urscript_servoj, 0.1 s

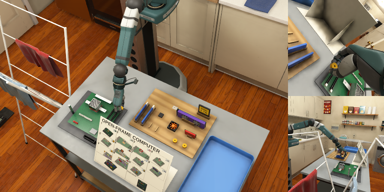R joints 76 62 68 14 0, 254 -701 96, 0 0 -100, 25 -97 0, 18, tips 15 28 124, 23 61 125, 6 62 125. Torso joints 750. Base. Camera 986 -1328 1547, -38 43 -82, 83 55 -9
servoj([1.3207, 1.0767, 1.1839, 0.2376, -0.0020])
rq_move(206)
set_thumb([0.015, 0.028, 0.124])
set_index([0.023, 0.061, 0.125])
set_middle([0.006, 0.062, 0.125])
set_torso([0.750])
set_base([0.000, 0.000, 0.0000])

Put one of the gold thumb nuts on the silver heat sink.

servoj([1.4030, 1.0858, 1.1638, 0.2468, -0.0072])
rq_move(245)
set_thumb([0.015, 0.035, 0.122])
set_index([0.023, 0.057, 0.124])
set_middle([0.007, 0.059, 0.124])
set_base([0.000, 0.000, -0.0004])
